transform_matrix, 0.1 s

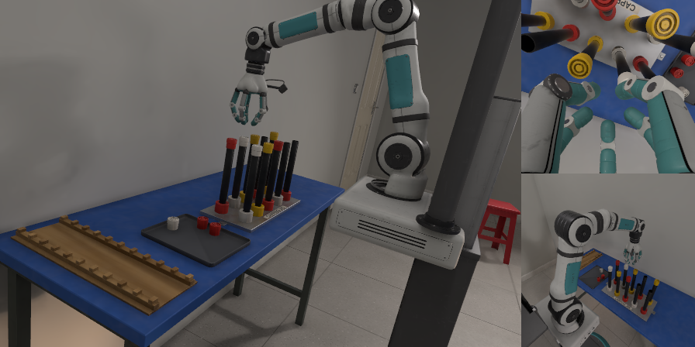R 561 -51 307, 0 -1 -100, 52 85 -1, 38, tips 0 -27 146, 25 -8 146, 16 22 146, -16 22 146, -25 -8 147. Base. Camera -24 1056 475, 40 -88 -26, -88 -45 17
matrix: -0.854 0.521 -0.001 0.561 0.521 0.853 -0.012 -0.051 -0.006 -0.011 -1.000 0.307; gripper: 0.038; thumb: 0.000 -0.027 0.146; index: 0.025 -0.008 0.146; middle: 0.016 0.022 0.146; ring: -0.016 0.022 0.146; little: -0.025 -0.008 0.147
base: 0.000 0.000 0.000

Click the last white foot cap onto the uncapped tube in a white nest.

matrix: -0.849 0.528 0.001 0.564 0.528 0.849 -0.005 0.001 -0.004 -0.004 -1.000 0.303; gripper: 0.039; thumb: 0.000 -0.027 0.147; middle: 0.015 0.022 0.146; ring: -0.016 0.022 0.147; little: -0.026 -0.008 0.147
